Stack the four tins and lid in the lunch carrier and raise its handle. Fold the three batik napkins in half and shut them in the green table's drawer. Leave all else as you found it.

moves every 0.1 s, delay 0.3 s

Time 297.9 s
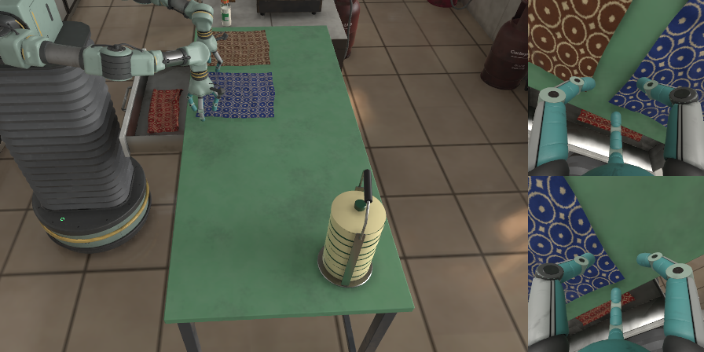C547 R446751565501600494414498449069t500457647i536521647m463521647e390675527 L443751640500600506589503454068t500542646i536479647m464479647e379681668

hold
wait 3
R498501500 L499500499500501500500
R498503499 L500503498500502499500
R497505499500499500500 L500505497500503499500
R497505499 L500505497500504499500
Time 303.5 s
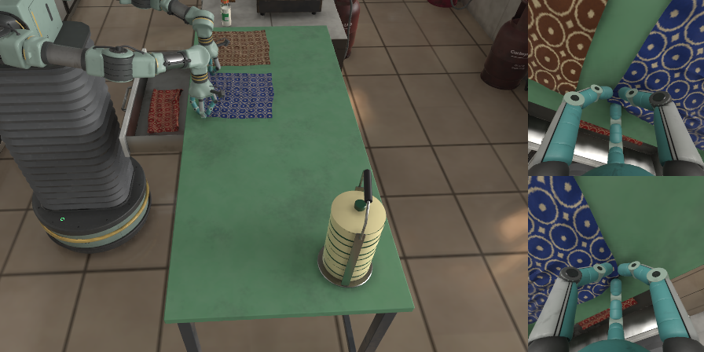C547 R446756567502600494415498448016t500485645i512507645m483510644e390678529 L444756637502600506586502449016t500513644i513493645m483490644e380684663

Rm496503502
Ri501500501
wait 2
Rt500501500i496498498m500500501 Lt500500501i497502499m499500501
R497504502t500503499i493496496m503498499 L497504498t500498499i494504497m503502499
R497503502t500504499i493496496 L498503498t500497499i493504497
R498503503m503497499 L498503498m503503499
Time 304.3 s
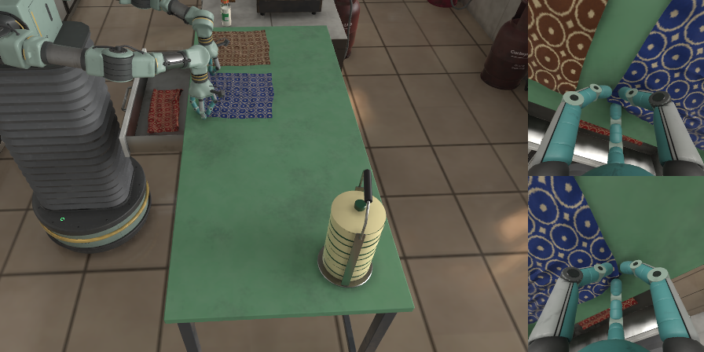C547 R446756567502600494415498448017t500486645i513508646m483510644e390678530 L444756637502600506586502449016t500513644i514492646m483490644e380684663

R498503503 L498503498
R498503503 L498503498m502502500
Rt500501500i497498499m501499500 Lt500499501
Rm501498500 L498503498
Rt500501500 L498503498i499501500
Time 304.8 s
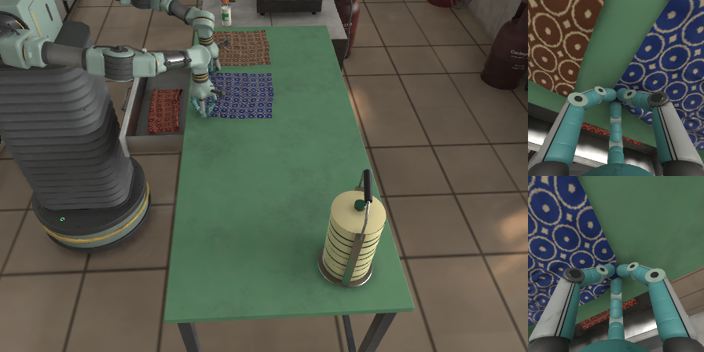C547 R446756568501600494415498448008t500490644i508505643m486509643e390678531 L445756636502600506586502449006t500510643i507496643m487492643e380684662

R497503502 Lt500499501i498501500m501502500
hold
Ri497497499 Lt500499500m502502499
L497504499i497502499m502503499
Lt500499500
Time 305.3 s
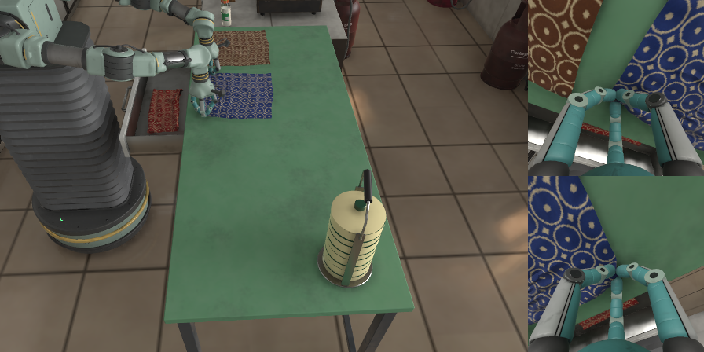C547 R446756568501600494415498448007t500491643i507505644m487509643e390678531 L445756636502600506586502449004t500507643i507496644m488491644e380684661

Rt500501500m501498500
hold
hold
Rt500502500
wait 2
Rt500505499i493495496m505495498 Lt500496498i494504496m506505497
Rt500506498i492494495m506494497 Lt500495498i492505495m507506496
R498502501i491493495 L497502499
R497501501t500506497m505496497 L497501499
R498499501 L497499500m507505497
R498497501i491493494 L498497500t500495498
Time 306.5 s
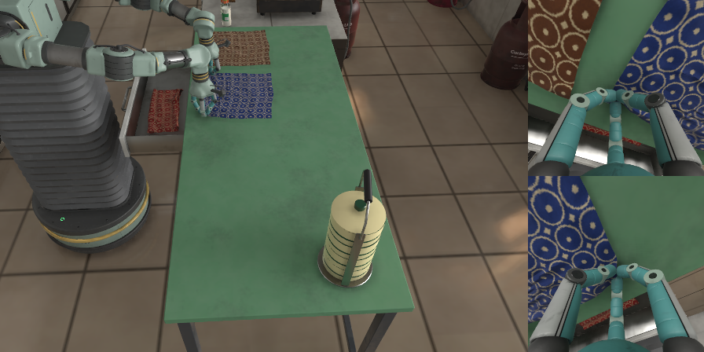C547 R446756568501600494415498448003t500492644i506506644m490507643e390678532 L445756636502600506586502449002t500506643i505497643m488492643e380684661

R499495501 L498494500
R499492500t500507497 L499492500i493505496m507505496
R500489500 L500489500t500494497m507505496
R500487499i491492494m504497498 L500487500
R501486500 L501486500
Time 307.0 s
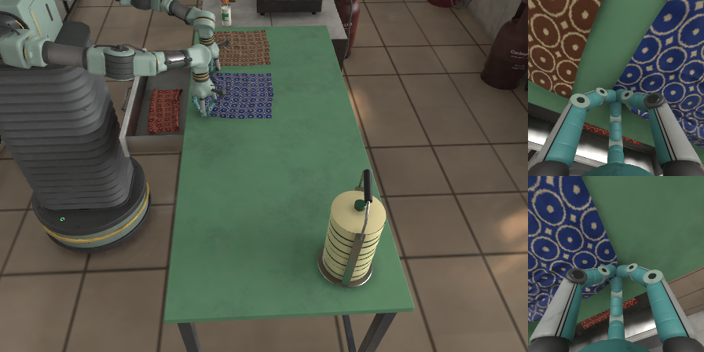C547 R446755569501600494415497448002t500492644i506506644m492506642e390677532 L445755636501600506586502449001t500507644i505496643m489493643e381683661

R501486500i491492494 L501486500
R502487500 L501487500
R501488500t500508496 L500488500
R500490500 L500490501
R500491500 L499491501
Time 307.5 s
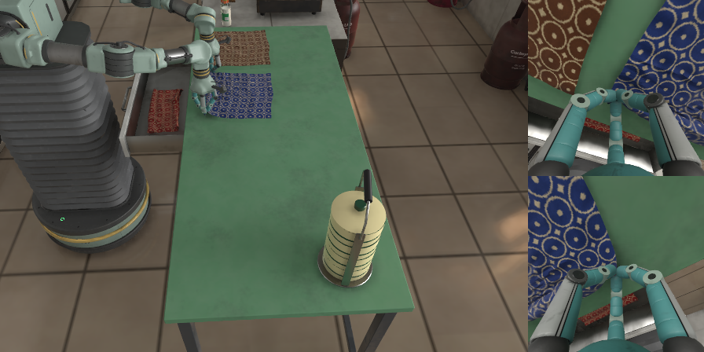C547 R447750569501600494415497448002t500492645i505506644m492506642e391674532 L446751636501600506586502449001t500507644i505496643m490494643e381680660

R499493500m504496497 L499493501
R499494500 L499494500
hold
R499497500 L498497500
hold
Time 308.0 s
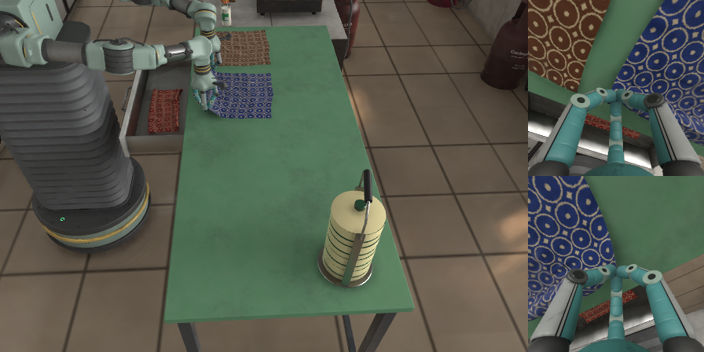C547 R448748569501600494415497448002t500492645i505506644m492506642e391673533 L447748636501600506586502449001t500507644i505496643m490494643e381678659

hold
hold
hold
hold
R497498499
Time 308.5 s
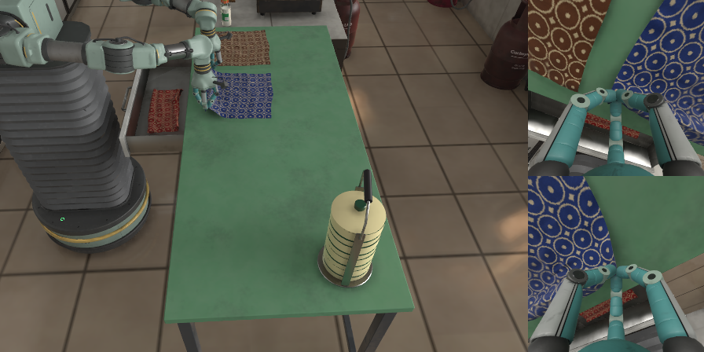C547 R448747569501600494415497448002t500492645i505506644m492506642e391672533 L447747636501600506586502449001t500507644i505496643m490494643e381678659

L496498500
R497498499
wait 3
R497496500 L497497500
R497493500 L496494500
R495489500 L494490500
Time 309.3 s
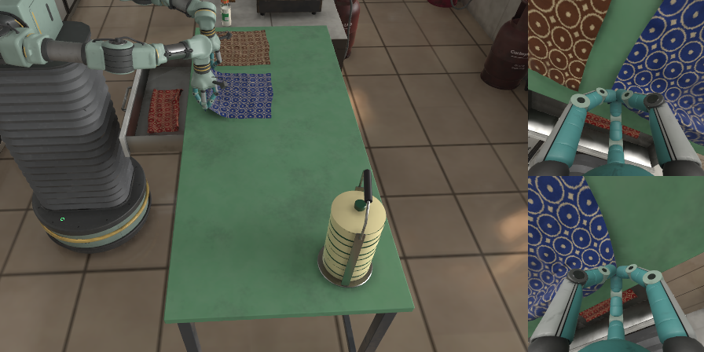C547 R448747569501600494415497448002t500492645i505506644m492506642e391672532 L447747636501600506586502449001t500507644i505496643m490494643e381678660

R495486499 L493486500500499500500
R493483499500499500500 L492482500
R493479499 L491478500499499500500
R492475500 L490475500499498500500
R492473500501499500500 L489473500
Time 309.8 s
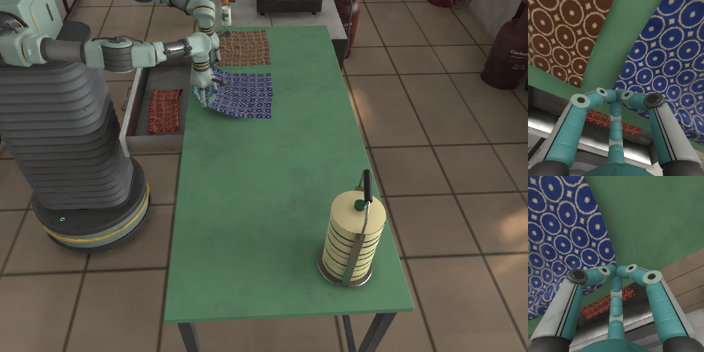C547 R447743569501600494415497448002t500492645i505506644m492506642e391670530 L446744636501600506586502450001t500507644i505496643m490494643e381676663

R491471499 L488471500499498500500
R491470499501499500500 L488471500500498501500
R491470499 L488471500500498501500
R491470500500499501500 L488471500500498501500
R491471499500499501500 L488471500499498500500
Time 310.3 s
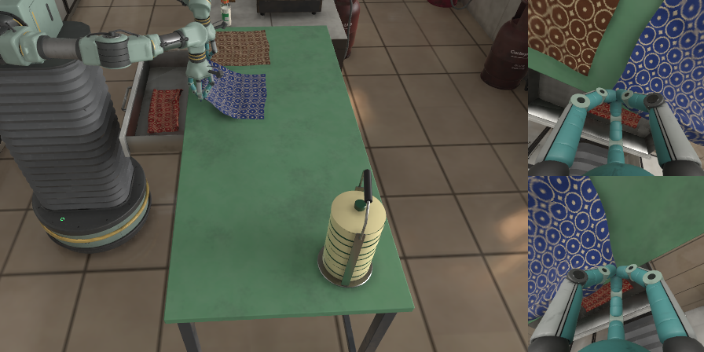C547 R445733568501600495416498446002t500492645i505506644m492506642e390663526 L442734636501600505587502452001t500507644i505496643m490494643e380670669

R490471500 L487471500499498500500
R489471499500499500500 L487471500499498500500
R488471499501499500500 L487471499499498501500
R487471499 L486472499
R487471499501499500500 L486472499
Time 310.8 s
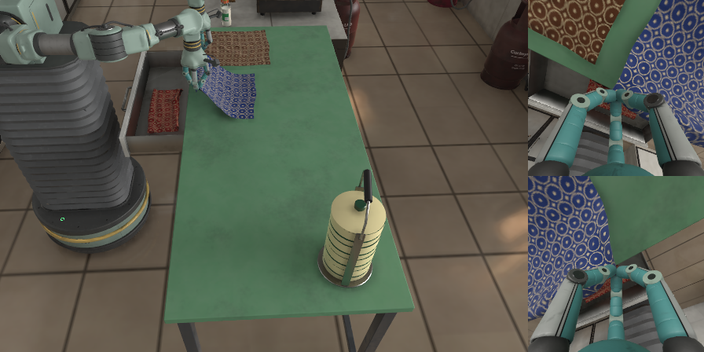C547 R441722568500600495416497445002t500492645i505506644m492506642e389655523 L438723636500600505589502454001t500507644i505496643m490494643e379663673

R487472499 L485473499500499500500
R486472499 L485472500
R485473499 L484473500
R484473499 L484473500
R483474500 L483474499e496488505
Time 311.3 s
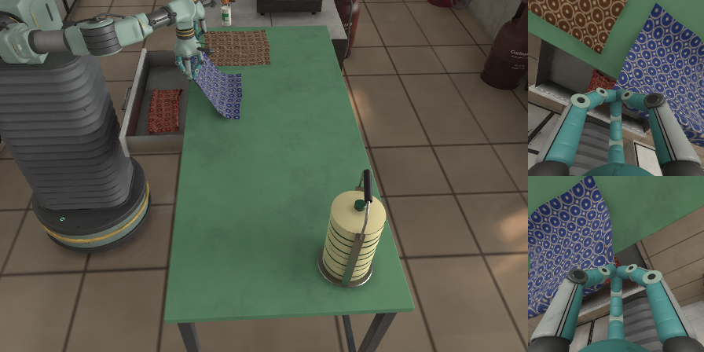C547 R437711568501600496417498444002t500492645i505506644m492506642e387648519 L433712635500600504590502456001t500507644i505496643m490494643e377656677

R483474499 L483474499e496489505
R483474499 L482474499e496490505
R483474499 L482474499
R482475499 L481474499
R481476500 L481475500
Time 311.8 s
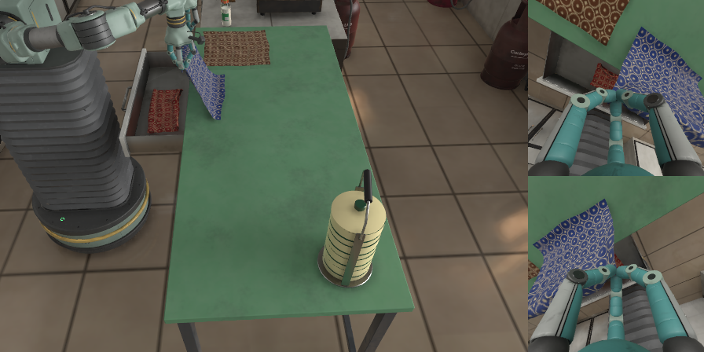C547 R431701568501600496417498444002t500492645i505506644m492506642e384641516 L427702635500600504590502456001t500507644i505496643m490494643e375650680

R478479501 L479477501
R476482503 L477481503
R474487505 L474486505
R472492508 L473491507
R472498509 L472497509
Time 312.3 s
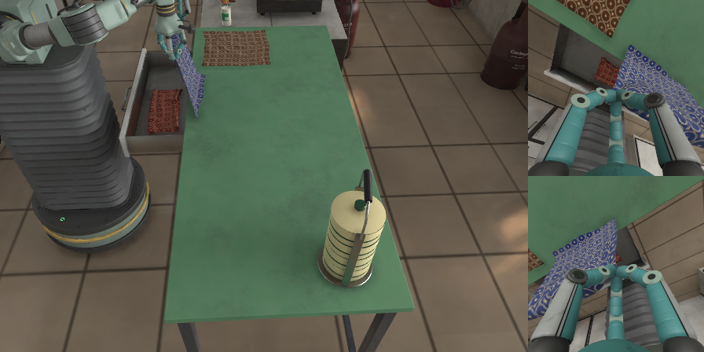C547 R422692568501600496417498444002t500492645i505506644m492506642e381635513 L418692635500600504590502456001t500507644i505496643m490494643e372645684

R472503510 L472502510
R473506511 L472506511
R473508511 L473508511
R474509511 L473508511
R474509511 L474509511
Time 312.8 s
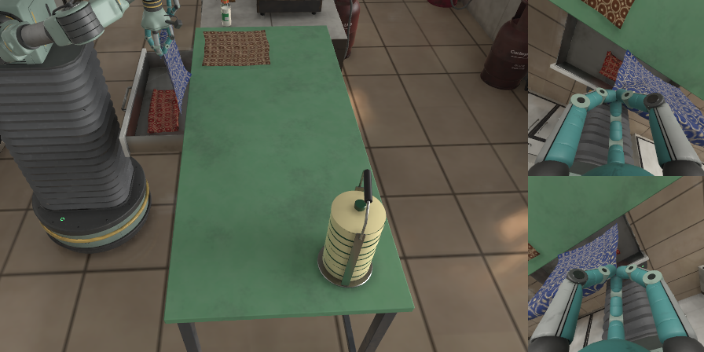C547 R413691571501600496417498444002t500492645i505506644m492506642e380634511 L409691638500600504590502456001t500507644i505496643m490494643e368645692

R474509511 L473509511
R474509511 L474509511
R474510510 L473509511
R474511509e506513504 L474510510
R474512507 L474512508
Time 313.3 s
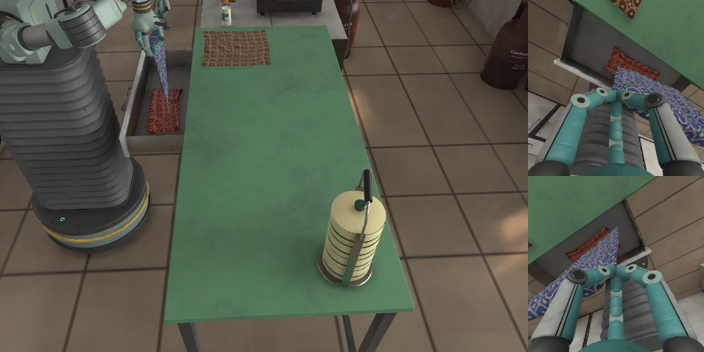C547 R403695576501600496417498444002t500492645i505506644m492506642e381637511 L398695643500600504590502456001t500507644i505496643m490494643e363648700

R474513506 L474514506
R475514504 L474515504
R475515503 L475515503
R475516501 L475516501
R476517500 L476517500
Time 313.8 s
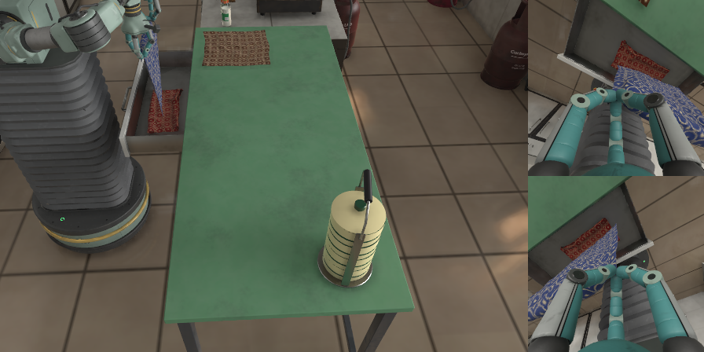C547 R392701579501600496417498444002t500492645i505506644m492506642e383641512 L387701646500600504590502456001t500507644i505496643m490494643e359653707

R476518499 L476518499
R477518498 L477518498
R478517498 L478516498
R481515498 L480515498
R483513498 L483512499
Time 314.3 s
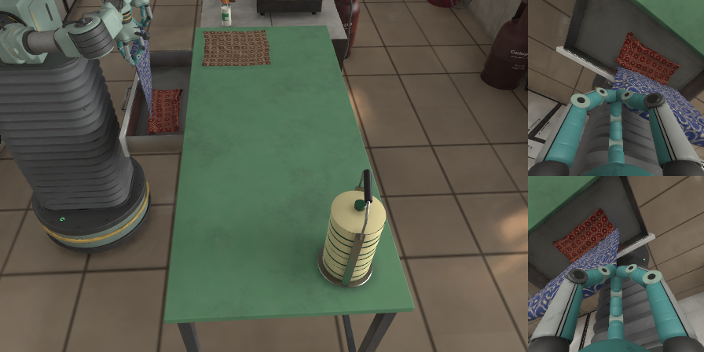C547 R383708579501600496417498444002t500492645i505506644m492506642e385646512 L379708646500600504590502456001t500507644i505496643m490494643e357658710

R485511498 L485511499
R488508499 L488508499
R491506499 L491506499
L494503499
hold
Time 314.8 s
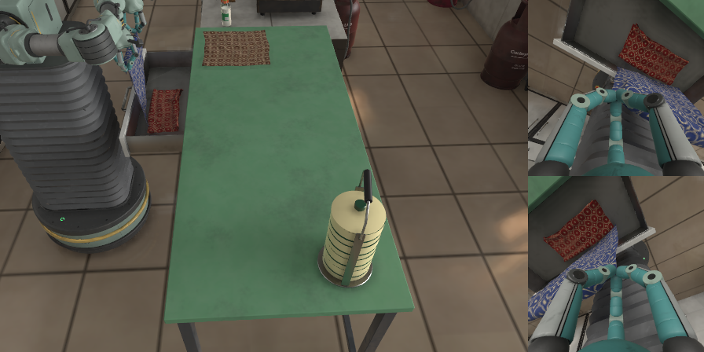C547 R377714578501600496417498444002t500492645i505506644m492506642e385651512 L372714646500600504590502456001t500507644i505496643m490494643e357662711

hold
hold
hold
hold
R499499499 L500499499
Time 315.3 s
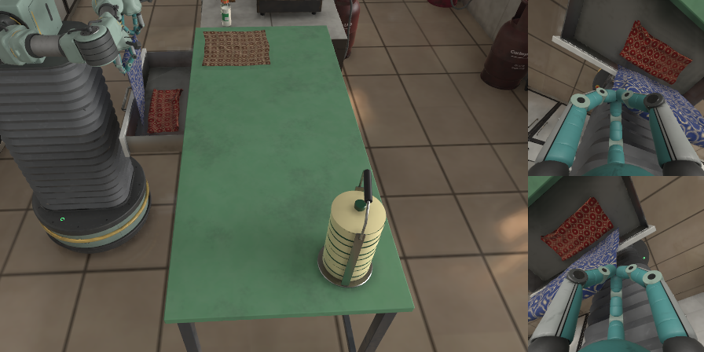C547 R376715578500600496417498444002t500492645i505506644m492506642e386652512 L371715646500600504590502456001t500507644i505496643m490494643e356663711

R500499499 L501499498
hold
hold
hold
hold
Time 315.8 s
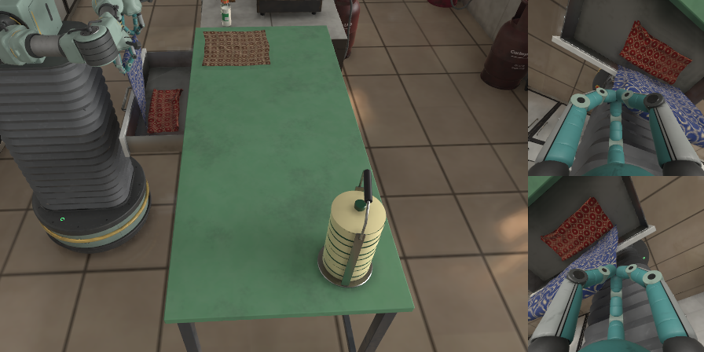C547 R376715578500600496417498444002t500492645i505506644m492506642e386652512 L371715646500600504590502456001t500507644i505496643m490494643e357663711

hold
hold
hold
hold
hold
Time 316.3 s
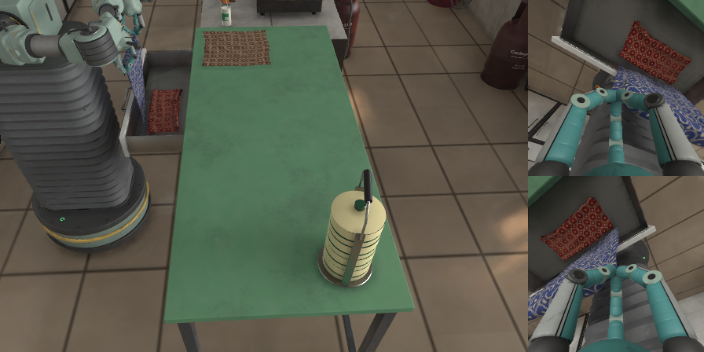C547 R376715578500600496417498444002t500492645i505506644m492506642e386652512 L371715646500600504590502456001t500507644i505496643m490494643e357663711

hold
R498501500 L500499500
R496503500 L501501500
R494506501 L504503501
R493509502 L506506502
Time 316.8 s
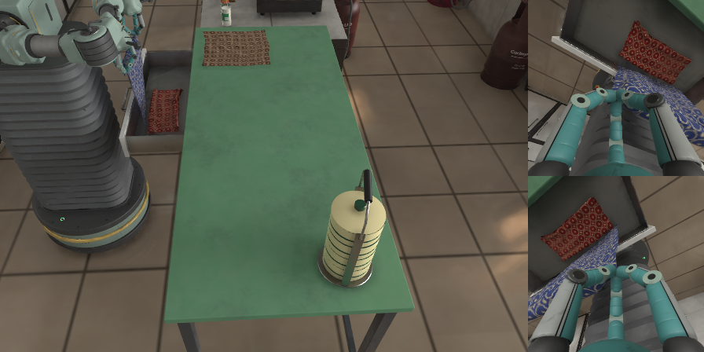C547 R376715578500600496417498444002t500492645i505506644m492506642e386652512 L372715646500600504590502456001t500507644i505496643m490494643e357663711

R493512503 L508507503
R494514503 L509508503
R498514503 L509508503
R502513502 L509509503
R508511502 L509509502
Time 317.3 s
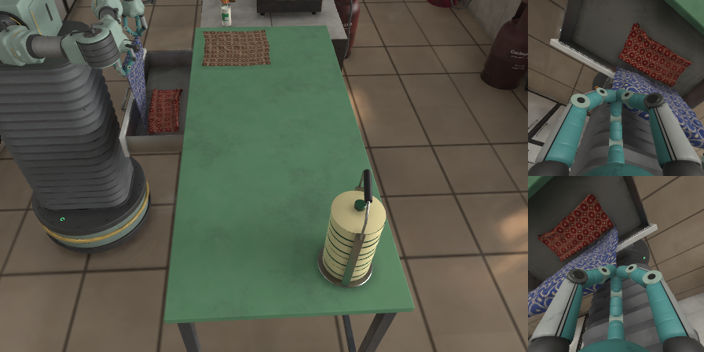C547 R374719579500600496417498444002t500492645i505506644m492506642e387655513 L374717647500600504590502456001t500507644i505496643m490494643e356665711

R511510501 L509509502
R513508500 L509509501
R514507500 L509509501
R514507500 L509509500
R514507500 L509509500e502509498
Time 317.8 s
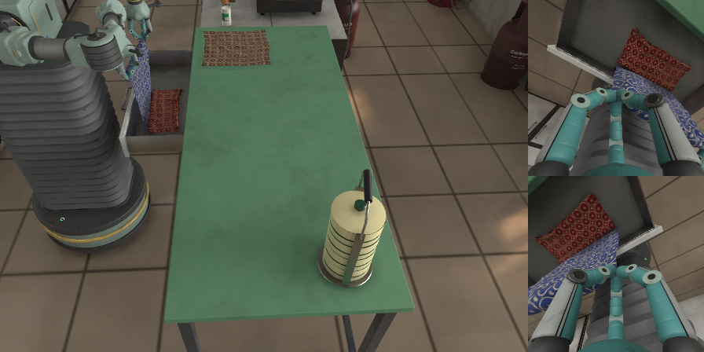C547 R377724580500600496417498444002t500492645i505506644m492506642e387658514 L378722648500600504590502456001t500507644i505496643m490494643e356667712

R514507500 L509509500e503511496
R514507500 L508509500e503509496
R513507500 L509508500
R513507500 L509508500
R513507500 L509509500
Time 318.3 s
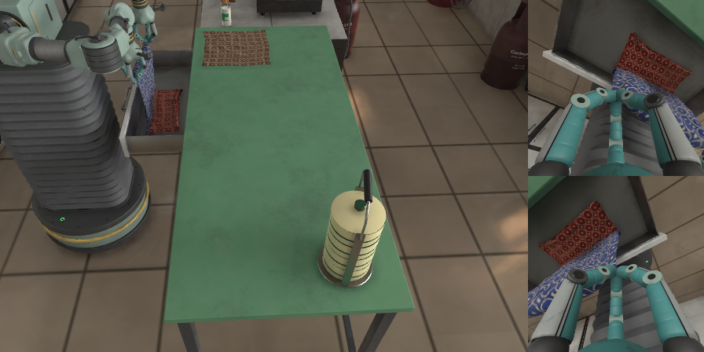C547 R384727581500600496417498444002t500492645i505506644m492506642e387659514 L383726648499600504590502456001t500507644i505496643m490494643e357670711

R514507501 L509509500
R513507501 L508509500
R513506501 L508508500
R510505500 L506507500
R508503500 L505505499
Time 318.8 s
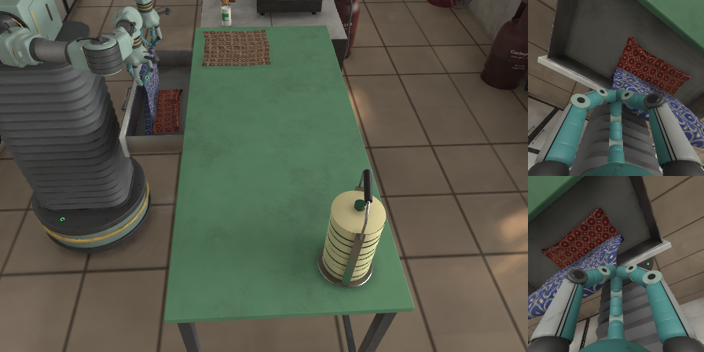C547 R389731581500600496417498444002t500492645i505506644m492506642e388661514 L387730649500600504590502456001t500507644i505496643m490494643e358672710

hold
hold
hold
R499499499
hold
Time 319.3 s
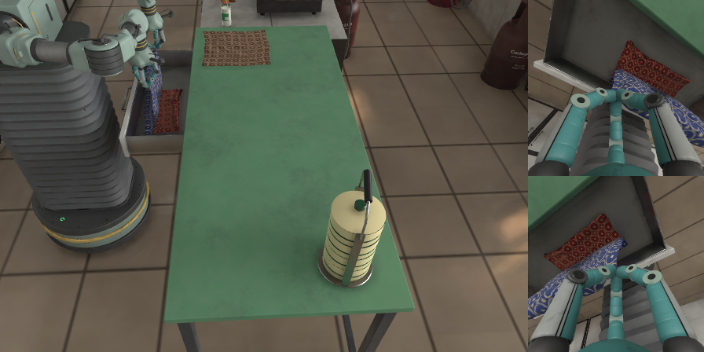C547 R392732581500600496417498444002t500492645i505506644m492506642e388662515 L389732649500600504590502456001t500507644i505496643m490494643e358673709

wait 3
R500499499 L501498500
R501500499 L503498500
R503501499 L507499500
R505503499 L511499499
R506504500 L514499499
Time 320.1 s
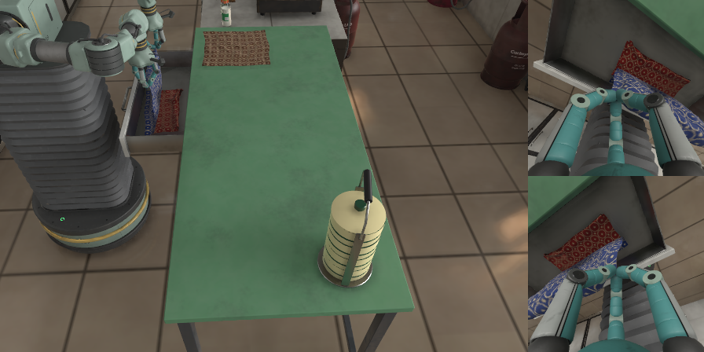C547 R393732581500600496417498444002t500492645i505506644m492506642e388662515 L389732649500600504590502456001t500507644i505496643m490494643e358673709

R507504500 L515499500
R507504500 L515499500
R507504499 L515499500
R507504499 L515499500
R507504499 L515499500
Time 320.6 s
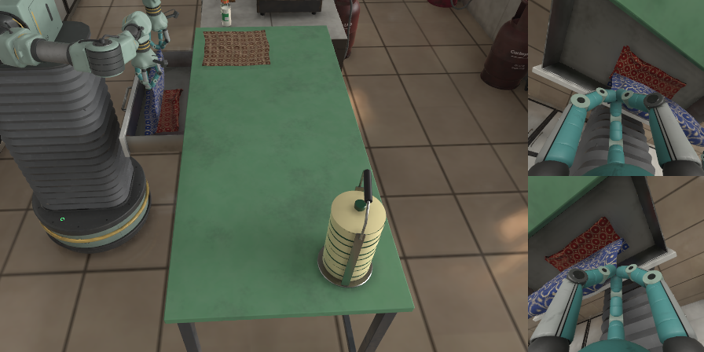C547 R395734581500600496417498444002t500492645i505506644m492506642e388663515 L395732649500600504590502456001t500507644i505496643m490494643e360673707

R507504500 L515499500
R507504500 L515499500
R507504500 L515499500
R506503499 L514499499
R504503499 L511499499
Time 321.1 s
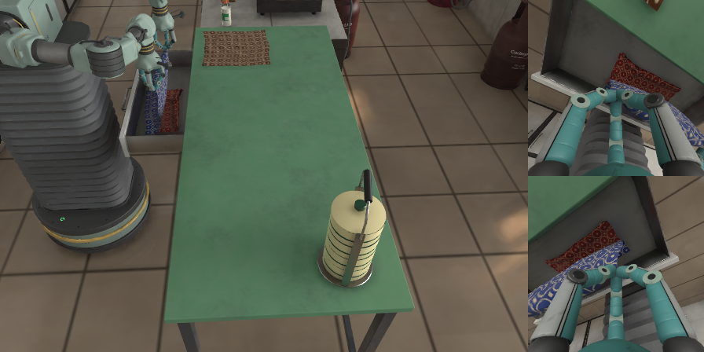C547 R398736581500600496417498444002t500492645i505506644m492506642e388664515 L401733649499600504590502456001t500507644i505496643m490494643e362672705

R503502499 L508499499
L504499500
hold
hold
hold
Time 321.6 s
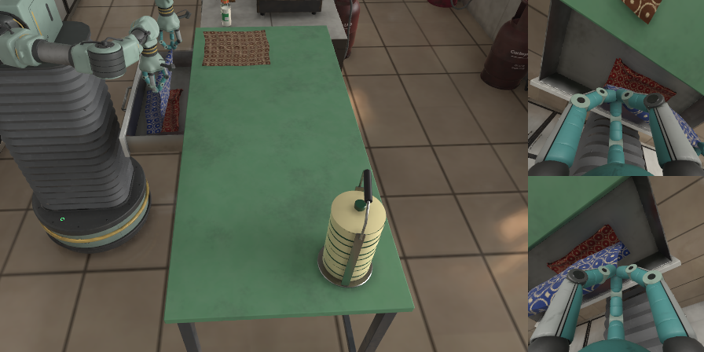C547 R401738581500600496417498444002t500492645i505506644m492506642e388665516 L406733649500600504590502456001t500507644i505496643m490494643e364672703

hold
R501499500 L501498499
R502500500 L504498499
R505502500 L508498499
R507505500 L511498500
R509506500 L513499500
R509507500 L514501500
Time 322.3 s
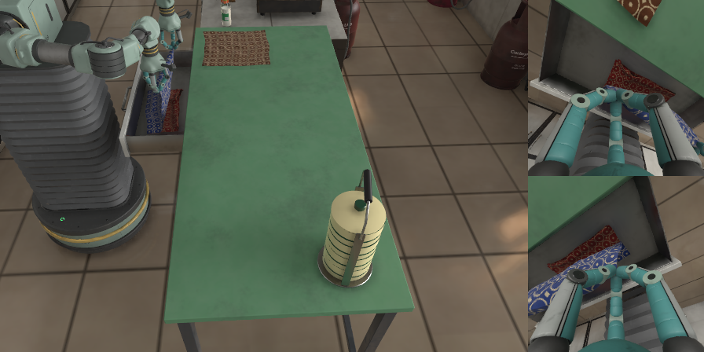C547 R402738581500600496417498444002t500492645i505506644m492506642e388665516 L408733649500600504590502456001t500507644i505496643m490494643e364672702

R509507500 L512505500
R509508500 L508509500
R509508500 L504512500
R508509500 L500514500
R508509500 L498515499
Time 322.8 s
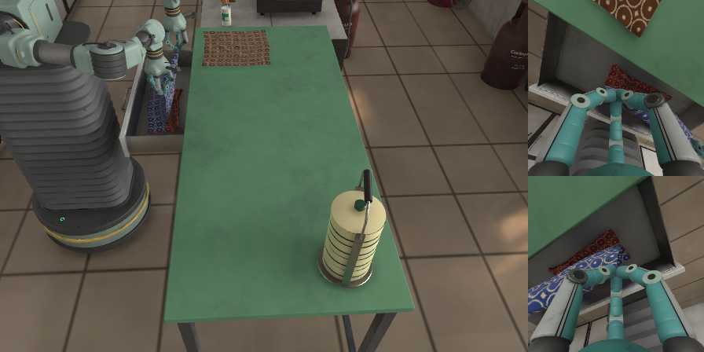C547 R406742582500600496417498444002t500492645i505506644m491506642e389667517 L413735649499600504590502456001t500507644i505496643m490494643e366672700

R507509500 L497515499
R508509500 L497515499
R508509500 L497515499
R508509500 L497515500
R508510500 L497516500
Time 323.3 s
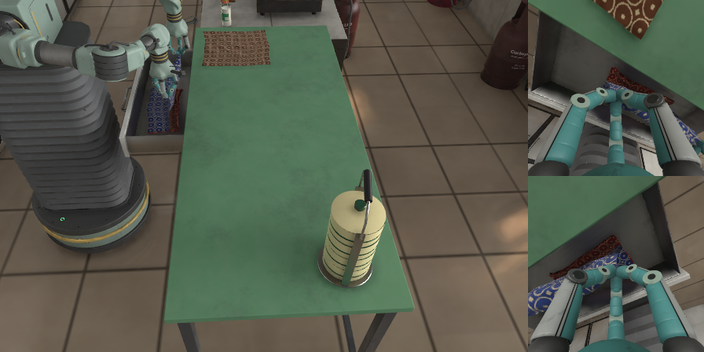C547 R410746582500600496417498444002t500492645i505506644m492506642e389670519 L412741649500600504590502456001t500507644i505496643m490494643e366676699

R507510500 L497515500
R507510500 L497515500
R507509500 L497515499
R508508499 L497515499
R508508500 L497514499
